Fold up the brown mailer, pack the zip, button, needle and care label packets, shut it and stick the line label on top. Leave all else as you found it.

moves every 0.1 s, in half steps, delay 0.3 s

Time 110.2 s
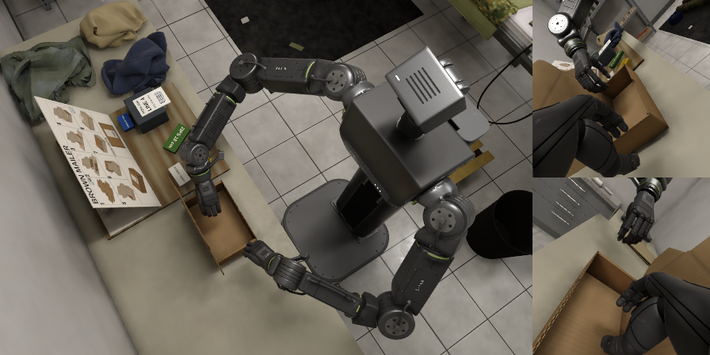C569 R471812342504599490534489406040t513513604i517566605m504566605r489566602l476568591e499757429 L512806297488599497567506426030t513482604i518439606m503439605r490439602l477437592e600774254

L624458408505482490500
L624458408503482490500
L622458412503482490500
L620458414503482492500
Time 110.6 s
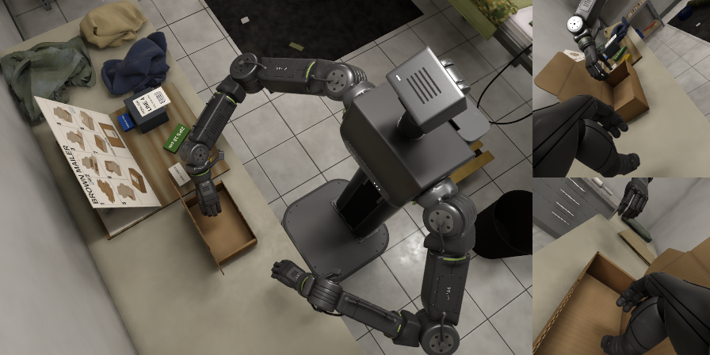C569 R471812342504599490534489407040t513513604i517566605m504566605r489566602l476568591e499757429 L534799282492600498575505434031t513482604i518439606m503439605r490439602l477437592e624763244

L612460419503484492500
L605464423503484492500
L593468430503486492500
L580470439502486494500
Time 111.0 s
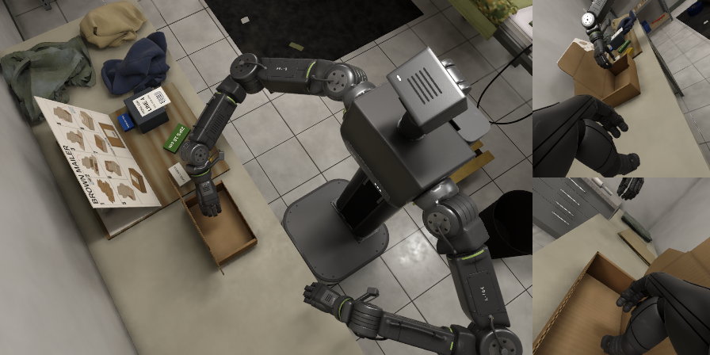C569 R471812342504599490534489407040t513513604i517566605m504566605r489566602l476568591e499757428 L555792266496600499582503443031t513482604i518439606m503439605r490439602l477437592e647739241

L551480459e523420520
L525490480e511470511
hold
hold
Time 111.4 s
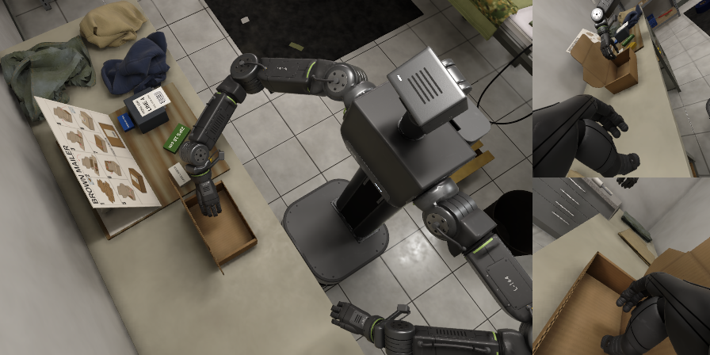C569 R471812342504599490534489407040t513513604i517566605m504566605r489566602l476568591e499757428 L569787256500600500586501450031t513482604i518439606m503439605r490439602l477437592e656713245

hold
hold
L502498502
R502500504
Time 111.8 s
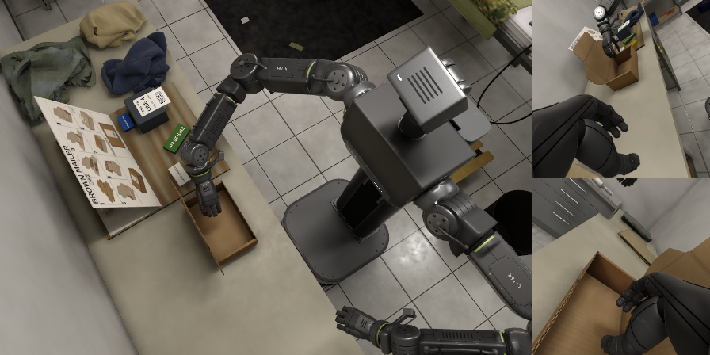C569 R471812342504599490534489406040t513513604i517566605m504566605r489566602l476568591e499757428 L570786255500600501587500450031t513482604i518439606m503439605r490439602l477437592e657713245

R500500506
hold
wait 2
R513482539499492510500t500497500i500503500m500503500r500503500l501503500
R525466580499484520500
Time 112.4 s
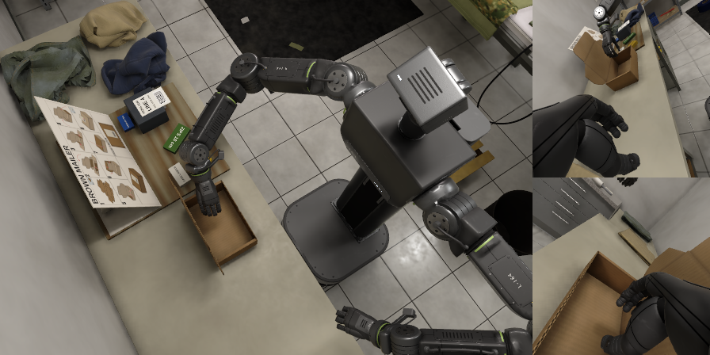C569 R471812343504599490534489407040t513513604i517566605m504566605r489566602l476568591e499757429 L570786255500600500587500450031t513482604i518439606m503439605r490439602l477437592e657713245

R537458615498480526500t500492500i500508500m500508500r500508500l501506500
R540462629498478528500t500487500i500512500m500512500r500512500l500509499
R542470629498476528500i500511500m500511500r500512500l500508498
R536476619498478526500t500492500
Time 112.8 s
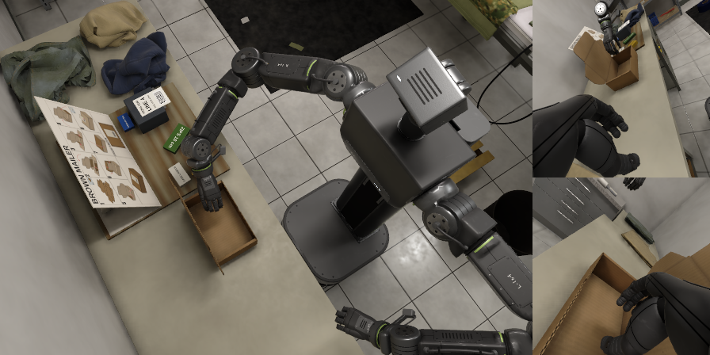C569 R473809351497599490540492409045t513511604i517568605m504569605r489569602l477571591e502751440 L570786254500600501587500450031t513482604i518439606m503439605r490439602l477437592e657713245

R525486580501484518500r500503500l500503499
R513492539
hold
hold
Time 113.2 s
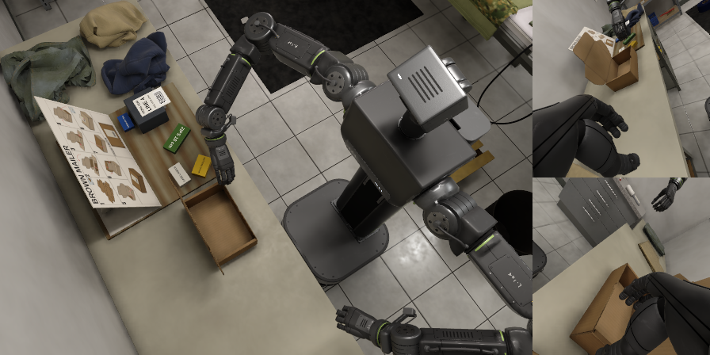C569 R480803374480597487553499415069t513498604i517580605m503580605r489581602l478577591e512736457 L570786255500600500587500450031t513482604i518439606m503439605r490439602l477437592e657713245

hold
hold
B499496503
B497488508
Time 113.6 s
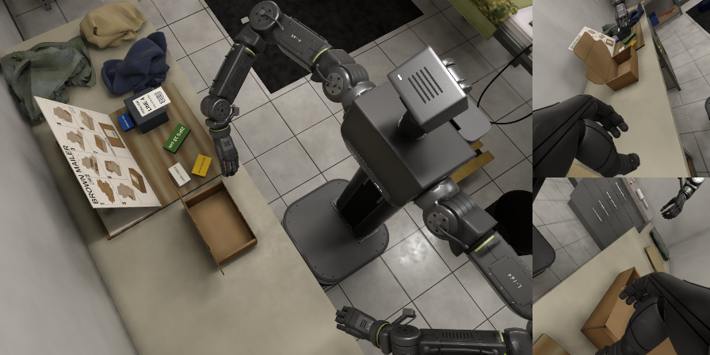C569 R480803375479597487554500416070t512498604i517580605m503580605r489581602l477581589e512735457 L570786255500600501587500450031t513482604i518439606m503439605r490439602l477437592e657713245

R500500504 B494479514
B492471519
B490464524
B489457529
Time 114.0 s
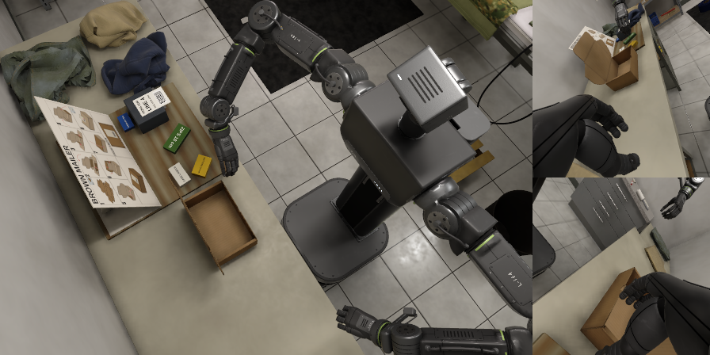C569 R479803376479597487556501417070t512498604i517580605m503580605r489581602l477581589e509735460 L572787258500600501588501452031t513482604i518439606m503439605r490439602l477437592e658713251

B487451534
B486446537
B485441540
B485438542
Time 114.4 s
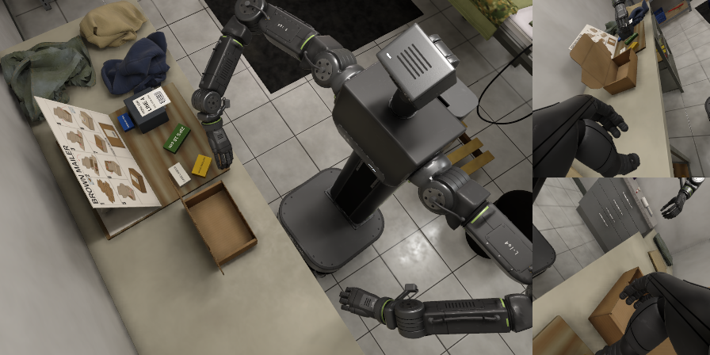C569 R473803383481597485562500421070t512498604i517580605m503580605r489581602l477581589e495735469 L574786272500600501591500459031t513482604i518439606m503439605r490439602l477437592e662713274

B484436543
B484435544
B484434545
B484435544
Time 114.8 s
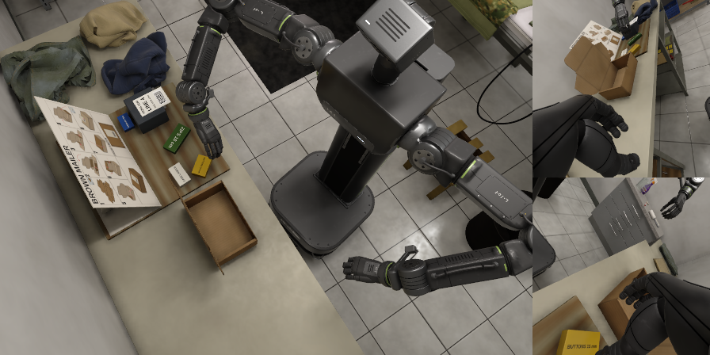C569 R463803392483597483571500430070t512498604i517580605m503580605r489581602l477581589e473735481 L577786294500600500596500470031t513482604i518439606m503439605r490439602l477437592e664713309

B484438542
B485442539
B486446537
B488451534
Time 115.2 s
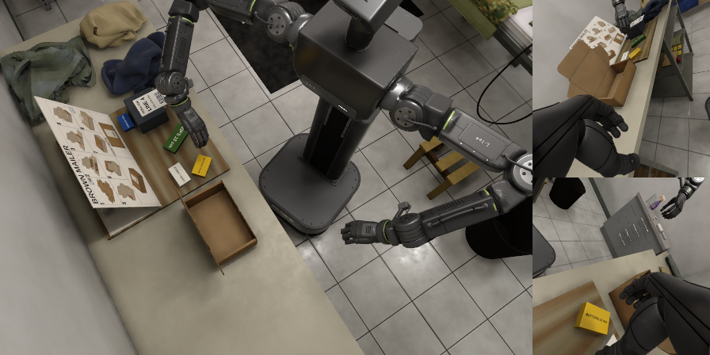C569 R450803401485597481580500440070t512498604i517580605m503580605r489581602l477581589e448735490 L577786320500600500599500484031t513482604i518439606m503439605r490439602l477437592e661713345

B489457529
B490463524
B492471520
B494479515
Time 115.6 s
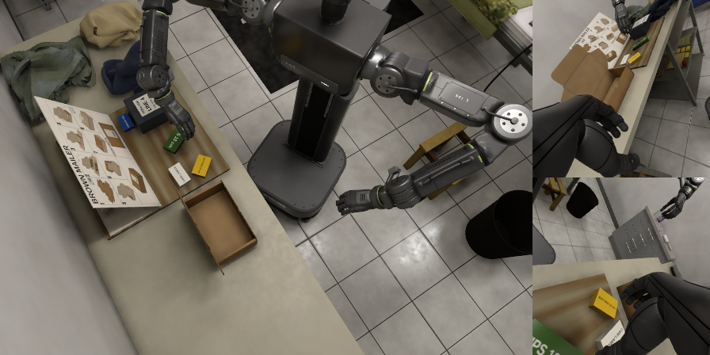C569 R438803407488597479587500450070t512498604i517580605m503580605r489581602l477581589e429735494 L573786341500600500600500496031t513482604i518439606m503439605r490439602l477437592e655713372

B497488509
B499495503
R504498498500500500500
hold
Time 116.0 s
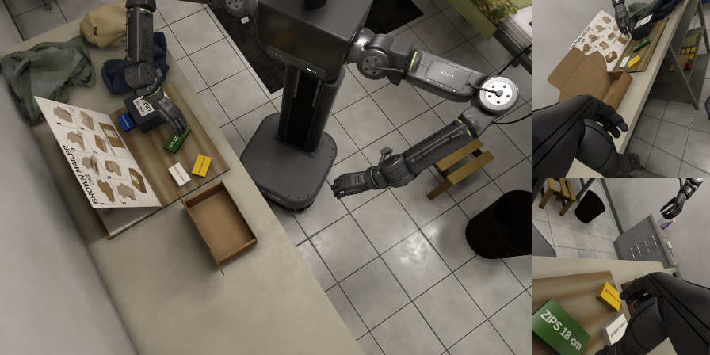C569 R433803409489597478589500454070t512498604i517580605m503580605r489581602l477581589e420735495 L572786350500600500600500500031t513482604i518439606m503439605r490439602l477437592e652713385

hold
hold
hold
hold
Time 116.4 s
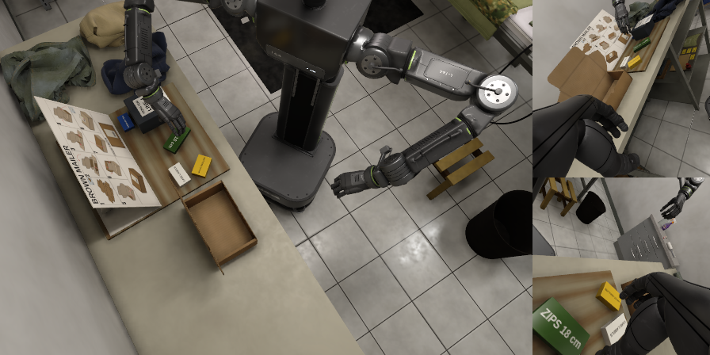C569 R433803408489597478589500454070t512498604i517580605m503580605r489581602l477581589e420735496 L572786349500600501600500500031t513482604i518439606m503439605r490439602l477437592e651713385

hold
R502502502
R502520506
R501542510
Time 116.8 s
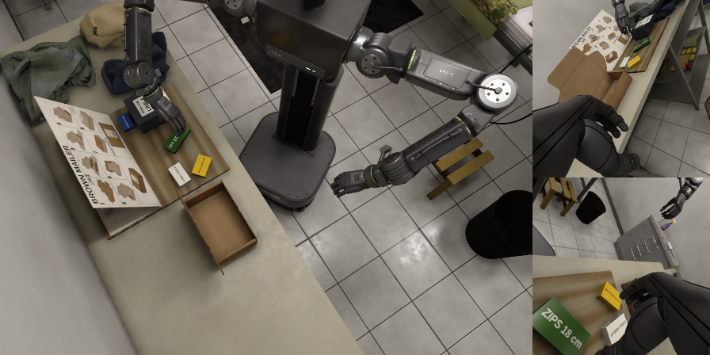C569 R433803409489597478589500454070t512498604i517580605m503580605r489581602l477581589e420735496 L572786350500600500600500500031t513482604i518439606m503439605r490439602l477437592e651713385

R501556512
R501558514500502500500
R501540510
R502520506
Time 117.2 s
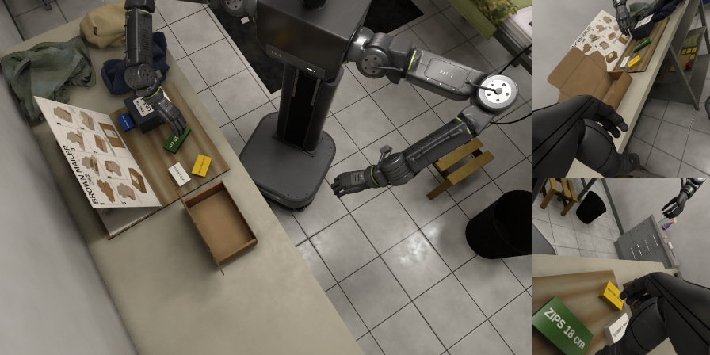C569 R433808410489597478589500455070t512498604i517580605m503580605r489581602l477581589e420737495 L572786350500600500600500500031t513482604i518439606m503439605r490439602l477437592e651713385

hold
hold
hold
R498522500
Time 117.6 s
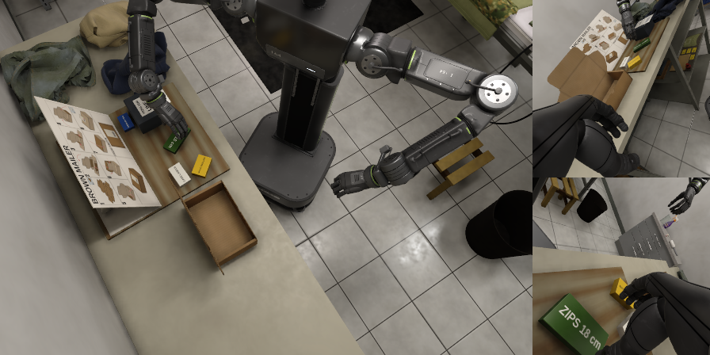C569 R433815411489597478589500454070t512498604i517580605m503580605r489581602l477581589e420739495 L572786350500600500600500500031t513482604i518439606m503439605r490439602l477437592e651713385

R498544500
R498560500
R498560500t500502500i500499500m500499500r500498500l500499500
R500556500
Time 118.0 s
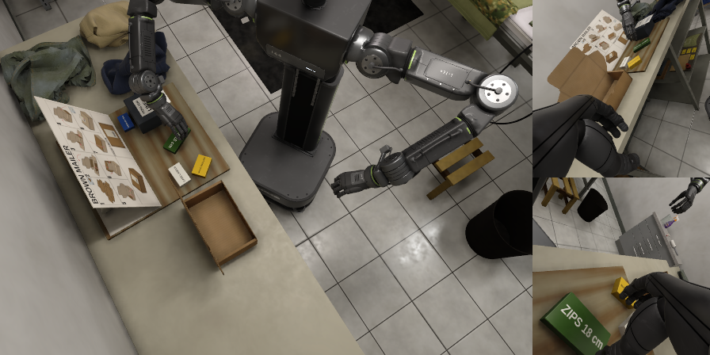C569 R433818411489597479589500454070t512498604i517580605m503580605r489581602l477581589e421741494 L572786350500600500600500500031t513482604i518439606m503439605r490439602l477437592e651713385

R500550502t500503500i500497500m500497500r500497500l500498501
R500542502t500506501i500496501m500498500
R502534502t500502500i500498500m500498500r500498500
R502522502
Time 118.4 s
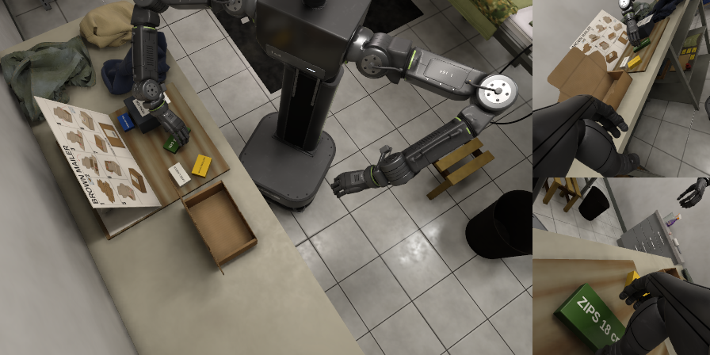C569 R433829411489597479589500454067t513500604i517579605m503579605r489579602l477580590e422748491 L572786350500600500600500500031t513482604i518439606m503439605r490439602l477437592e651713385

hold
Rt500499500
Rt500504500i500496500m500497500r500497500l500498501
Rt500506500i500494500m500495500r500495500l500496501
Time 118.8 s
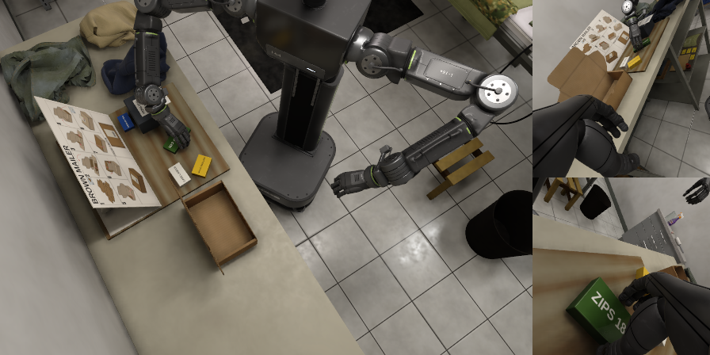C569 R433833411489597479589500454062t513502604i517577605m504578605r489578602l477579590e422751490 L572786350500600500600500500031t513482604i518439606m503439605r490439602l477437592e651713385

Ri500493500m500495500r500495500l500496501
Rt500505500i500494500m500495500r500495500l500495501
Rt500505500i500494500m500495500r500495500l500494500
Rt500505500i500495500m500495500r500495500
Rt500499500i500500501m500495500r500495500l500496500
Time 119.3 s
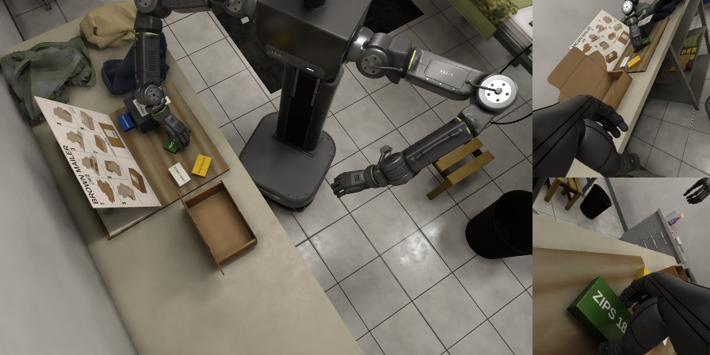C569 R433834411489597479589500454052t513507604i517571605m504573605r489573602l477575591e422751490 L572786350500600500600500500031t513482604i518439606m503439605r490439602l477437592e651713385

Rt500499500m500495500r500495500l500495500
Rt500503500i500498500m500501500r500495500
Rt500510500i500496500m500501500
Rt500515499i500493499m500500499r501500500
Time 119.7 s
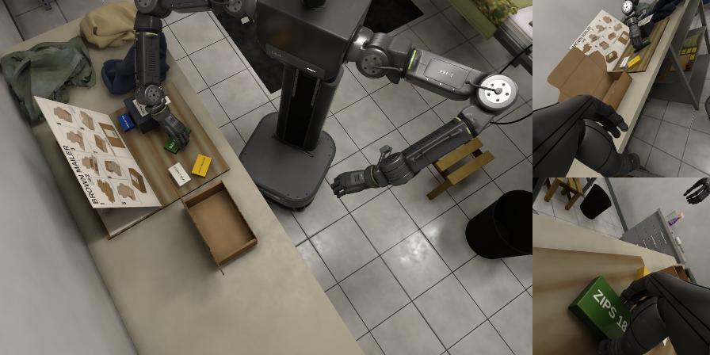C569 R433833411489597478589500454048t513507604i517568606m504568605r489568602l477568592e422751490 L572786350500600500600500500031t513482604i518439606m503439605r490439602l477437592e651713385

Rm500497499r500498500
Rt500513499i500492499l500499500
Rm500496500
hold
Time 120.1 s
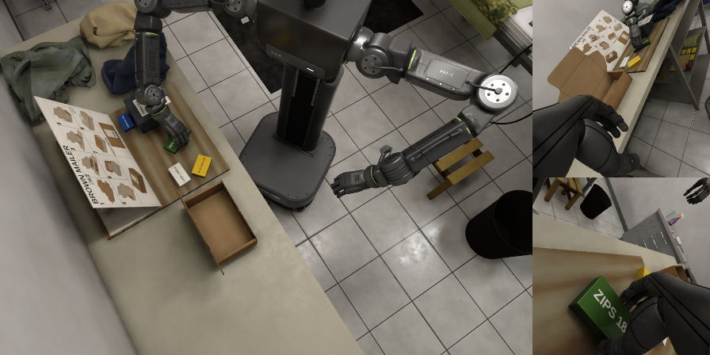C569 R433833411489597479589500454046t513509605i517567606m504568605r490567602l477565592e422751490 L572786350500600500600500500031t513482604i518439606m503439605r490439602l477437592e651713385

Rm500497500
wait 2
R500454502
R500410502
R500386502
R504392500500502500500
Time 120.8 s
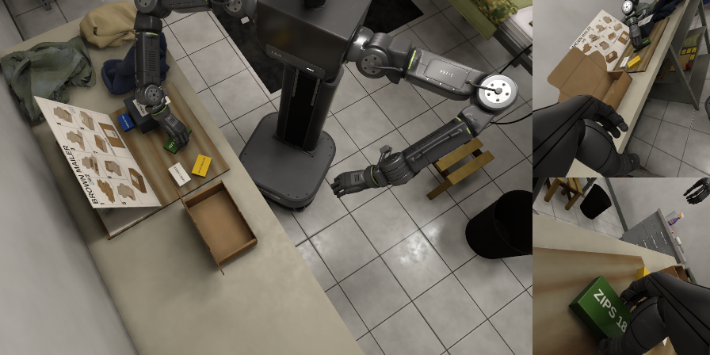C569 R433833411489597479589500454045t513509605i517567605m504567605r489567602l477564592e422750491 L572786350500600500600500500031t513482604i518439606m503439605r490439602l477437592e651713385

R511418485500504500500
R522446465500506498500
R539466432500512498500
R554476403500516500500e496550434
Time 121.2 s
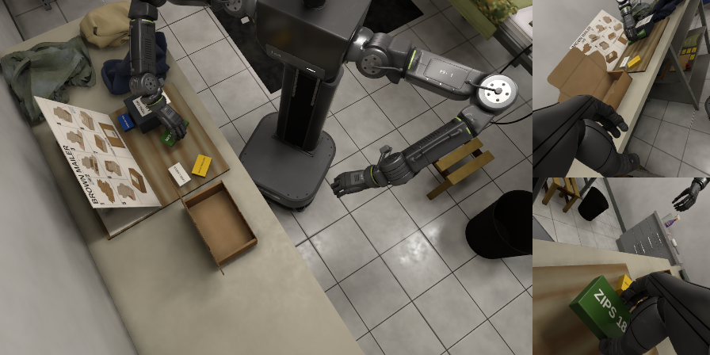C569 R433814410488597479588501453045t513509605i517567605m504567605r489566602l477564592e420739495 L572786350500600500600500500031t513482604i518439606m503439605r490439602l477437592e651713385

R570480376500522500500e498562406
R579482359498524500500e508572382
R584484351498526500500
R584488353498526500500
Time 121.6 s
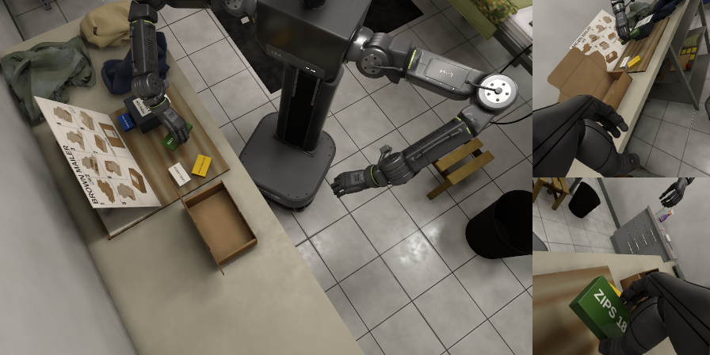C569 R440808397487597480584500446045t513509605i517567605m504567605r489566602l477564592e420747485 L572786350500600500600500500031t513482604i518439606m503439605r490439602l477437592e651713385

R581494359498526502500
R579498363498526502500
R579502359498526500500r501496499
R584504353498526500500
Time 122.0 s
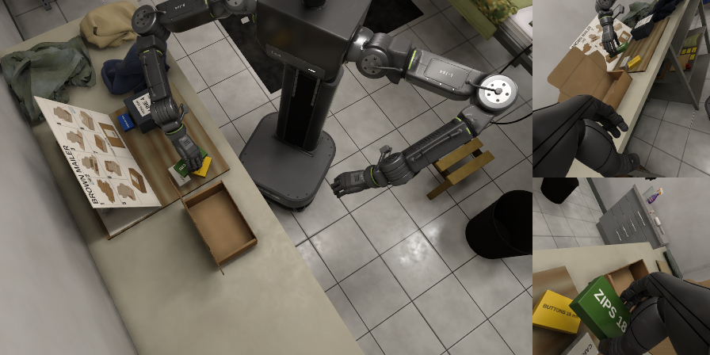C569 R454806371484597483575500434045t513509605i517567605m503567605r489566602l477564592e424759461 L572786349500600500600500500031t513482604i518439606m503439605r490439602l477437592e651713385

R584508353498526500500
R581512361498524502500
R568516384498522502500
R554522411498516502500
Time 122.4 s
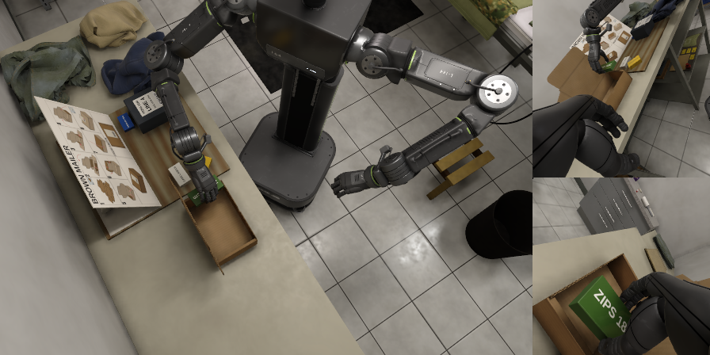C569 R468807345482597486563500422045t513509605i517567605m503567605r490566602l477564592e438765435 L572786349500600500600500500031t513482604i518439606m503439605r490439602l477437592e651713385

R531536448498510502500
R516556477t499513498r500497500
R504586494498502500500
R500608502
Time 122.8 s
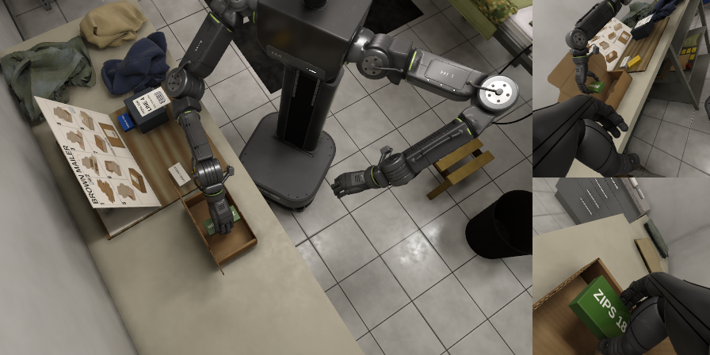C569 R480810324480597488553501415045t513509605i517567605m503567605r490566602l477564592e453765419 L572786349500600501600500500031t513482604i518439606m503439605r490439602l477437592e652712385

R498602504
R500582506
R500554506
R500534506t499510500i500495500m500498500r500498500
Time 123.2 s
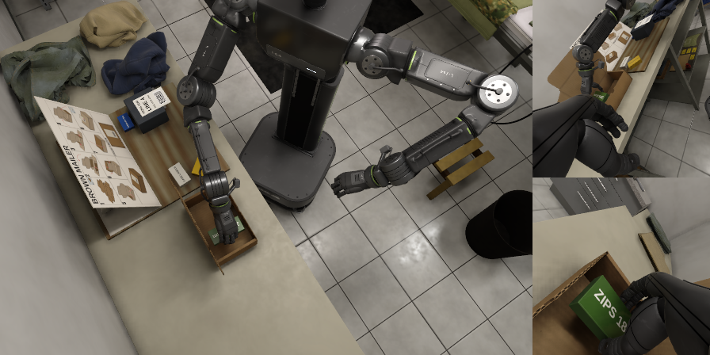C569 R481828322479597488552500414045t513509604i517567605m503567605r489566602l477564592e461769418 L572786349500600500600500500031t513482604i518439606m503439605r490439602l477437592e651712385

R498516504t500503500i500498500m500499500r500499500
R498506504t500499500i500501500m500501500r500501500l500501500
Rt500499500i500501500r500501500l500502500
Rt500498500i500502500m500502500r500502500l500503500
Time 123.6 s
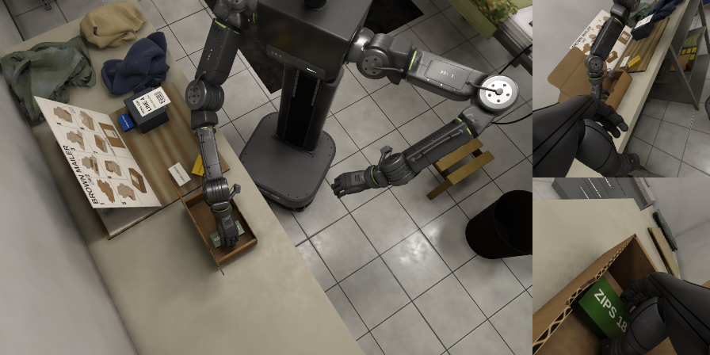C569 R481835322479597488552500414046t513509604i517567606m503567605r489566603l477564592e464771417 L572786349500600500600500500031t513482604i518439606m503439605r490439602l477437592e652712385

Rt500498500i500503500m500503500r500503500l500503500
Rt500495500i500506500m500506500r500507500l500507500
Ri500506500m500506500r500508500l500511499
Rt500497500m500505500l500509499
hold
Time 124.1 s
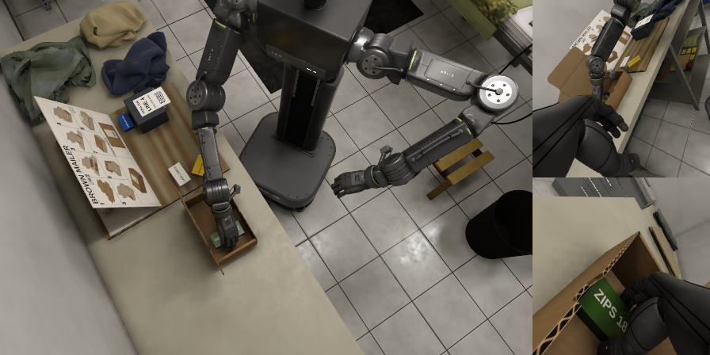C569 R481836322479597488552500414053t513505604i517571606m503571605r489570603l477568592e465771417 L572786349500600500600500500031t513482604i518439606m503439605r490439602l477437592e651713385

hold
Rt500501500
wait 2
R500450502e472486502
R500402502e452474505
R498376504
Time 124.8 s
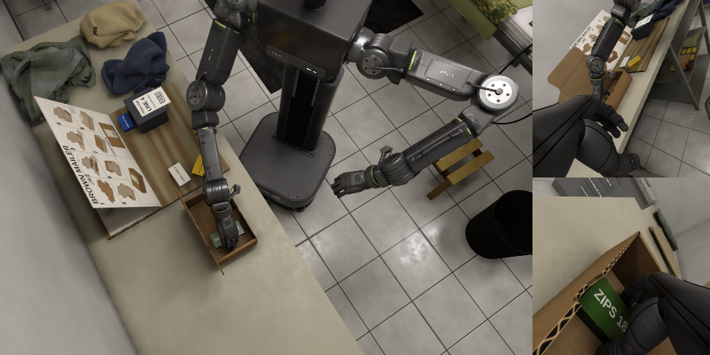C569 R481836322479597488552500414060t513503604i518575606m503576605r489576603l477577591e464771417 L572786349500600500600500500031t513482604i518439606m503439605r490439602l477437592e651712385

R497380508500498500500t500498500i500502500m500502500r500501500l500502500
R492406526498492502500
R483432551496484502500t500497500i500503500m500503500r500503500l500502499
R466456592494470506500l500502499
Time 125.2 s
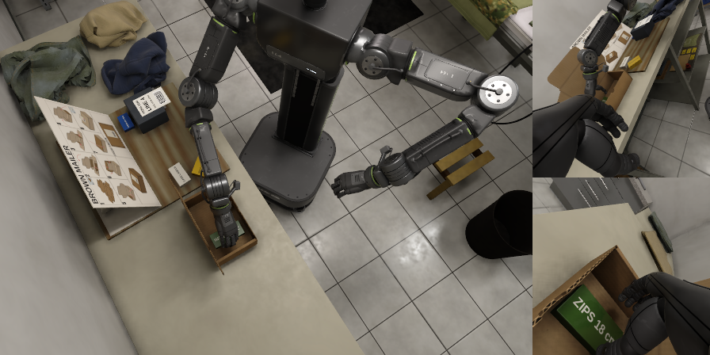C569 R480820322479597487552500414060t513503604i518575606m503576605r489576603l477577591e456767418 L572786349500600500600500500031t513482604i518439606m503439605r490439602l477437592e652713385

R451470629491458507500t500497500i500503500m500503500r500503500l500504498
R442480651489450509500
R442490657489448507500
R442500657489448509500
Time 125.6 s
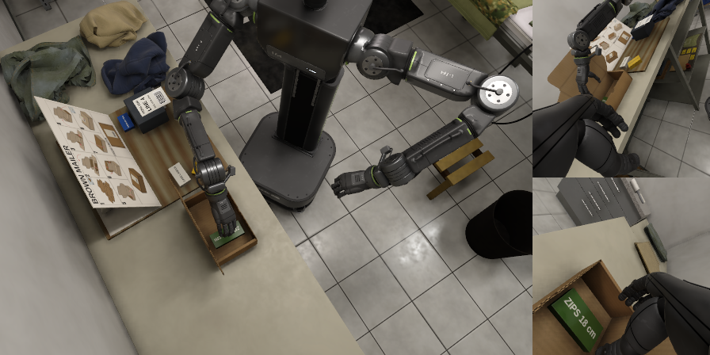C569 R477808332478596481562499421065t513500604i518578606m503579605r489579603l477577591e442766431 L572787349500600501600500500031t513482604i518439606m503439605r490439602l477437592e652713385

R441512659489448509500
R444522655489448509500l499503499
R447528643489452507500
R459530608492464505500
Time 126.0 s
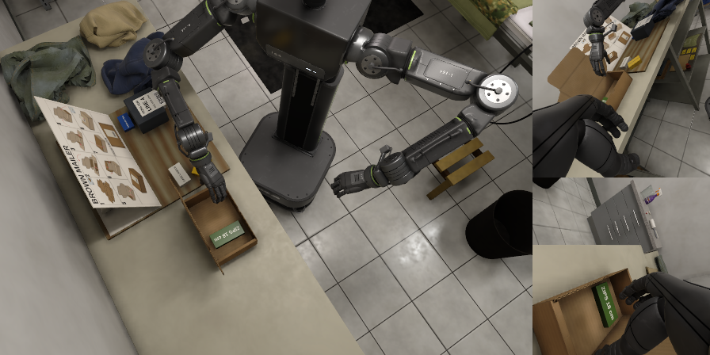C569 R466807359480592467583498445069t513498604i518580606m503580605r489580603l478578590e426761457 L572786350500600500600500500031t513482604i518439606m503439605r490439602l477437592e652713385

R473528568496476504500
R488526533
R495522512
R500514504
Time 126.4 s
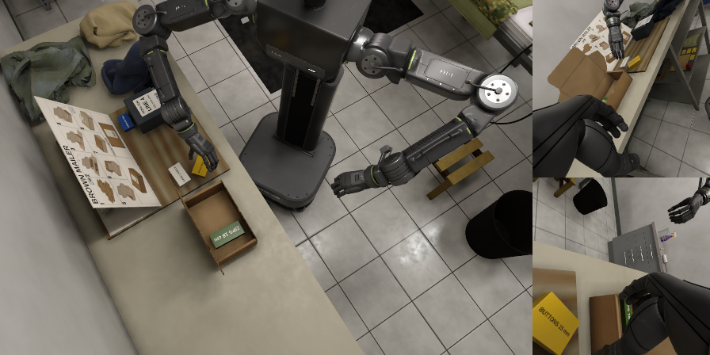C569 R458811382486589457595500469069t513498604i518580606m503580605r489580603l477581589e421755475 L572786350500600500600500500031t513482604i518439606m503439605r490439602l477437592e652713385

hold
hold
hold
hold
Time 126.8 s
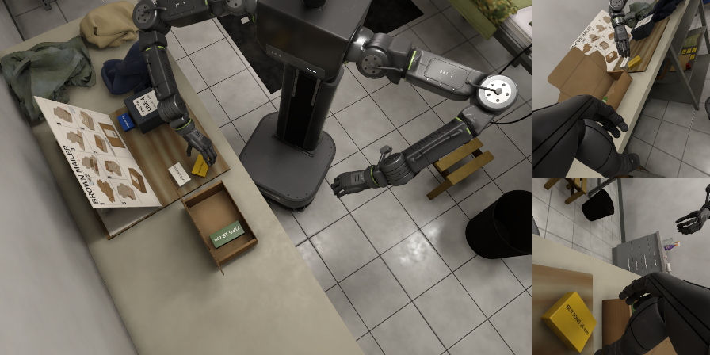C569 R457815384487589456596500472069t513498604i518580606m503580605r489580603l477581589e422755476 L572786349500600501600500500031t513482604i518439606m503439605r490439602l477437592e651713385

R498522500r500501500
R498544500
R500560500
R500562500t500502500i500499500m500498500r500498500l500499500e511522487
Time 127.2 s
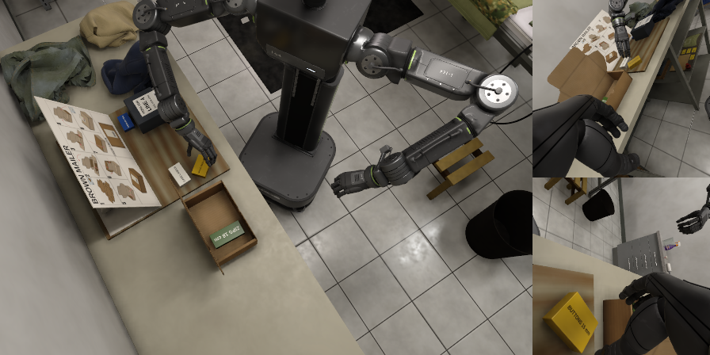C569 R457815384487589457596500472069t513498604i518580606m503580605r489580603l477581589e422755476 L572786350500600500600500500031t513482604i518439606m503439605r490439602l477437592e651713385

R500558502t500505501m500499500
R500550502t500502500m500498500r500499500l500499501
R500542502t500502500i500501500m500499500r500498500l500499501
R500534502t500505500i500498500m500498500
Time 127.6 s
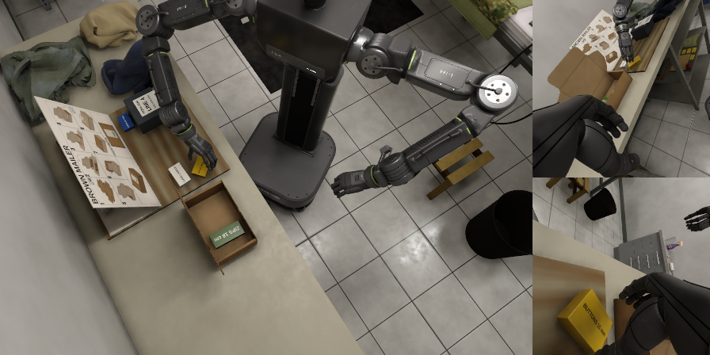C569 R457826384487589457596500472068t513499604i518579606m503580605r489580603l477580590e424760474 L572786350500600500600500500031t513482604i518439606m503439605r490439602l477437592e651713385

R500522504t500499500i500500499m500500499
Rt500504500i500498500m500498500
Rt499498500i500499500m500499500
Rt500501499i500497500m500497500r500498500l500498501
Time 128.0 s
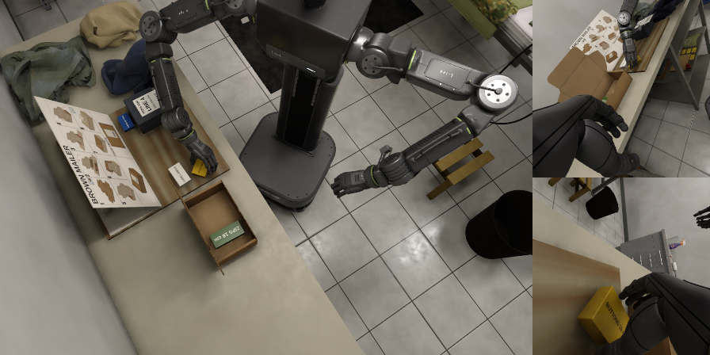C569 R457833384487589457596500472062t513503605i518579606m503578605r489578603l477579590e426763473 L572786350500600500600500500031t513482604i518439606m503439605r490439602l477437592e651713385

Rt500503500i500495500m500495500r500496500l500495501
Rm500495500
Rt500505500i500495500m500495500r500496500l500496501
Rt500504500i500495500m500495500r500496500l500494500
Rt500504500i500495500m500495500r500496500
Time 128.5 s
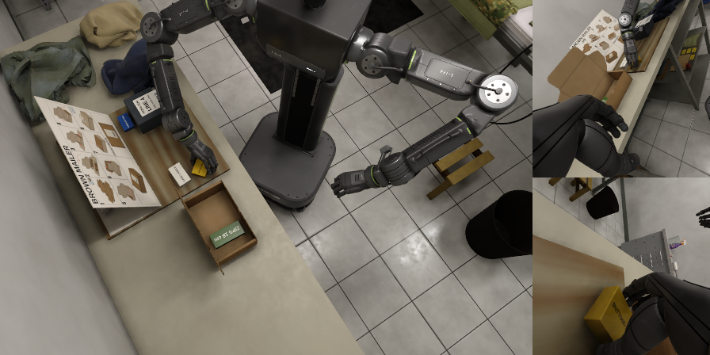C569 R457834384487589457596500472057t513505604i517576605m503574605r489575603l477575591e426763473 L572786350500600500600500500031t513482604i518439606m503439605r490439602l477437592e651713385

Rt500504500i500495500m500495500r500495500
Rt500499500i500495500m500500501r500495500l500496500
Ri500495500m500501500r500495500l500495500
Ri500495500r500495500l500495500
